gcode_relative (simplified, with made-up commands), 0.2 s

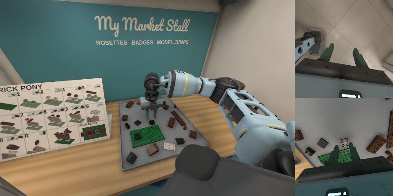R 475 -376 912, 0 -1 -100, -53 -85 1, 32. L -33 293 260, -32 0 -95, 1 100 0, 60. Base. Head -45 31. Camera 193 -64 1287, 61 -61 -52, -71 -71 0

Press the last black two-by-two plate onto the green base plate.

T1 G91 G1 X0.0 Y-1.1 Z0.0
